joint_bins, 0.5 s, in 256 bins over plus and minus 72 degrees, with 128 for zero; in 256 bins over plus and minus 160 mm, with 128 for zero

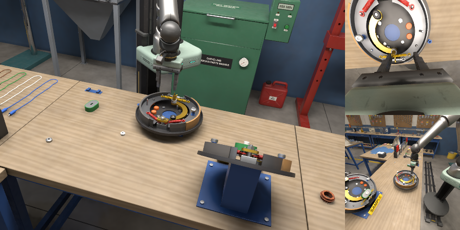R joints 47 25 16 111 -9 45 26, 430 -266 942, 1 0 -100, -79 -61 0, 60. Torso joints 510. Base. Camera 1275 -892 1507, -65 51 -56, 58 81 7

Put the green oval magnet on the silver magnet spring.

151 129 125 124 129 130 106 138 129 128 128 128
